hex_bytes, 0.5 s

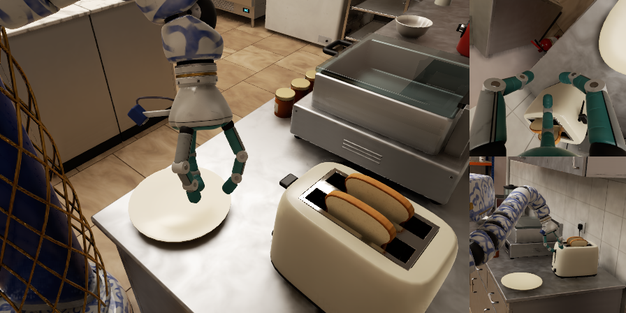R -43 376 377, 8 87 -48, 46 39 79, 46, tips 0 -34 147, 25 15 147, -25 15 147. Camera 606, 0 65 76, 100 0 0

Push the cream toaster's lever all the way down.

71F9197638D05F5411B5D8008328017FD80A80580D8007FF
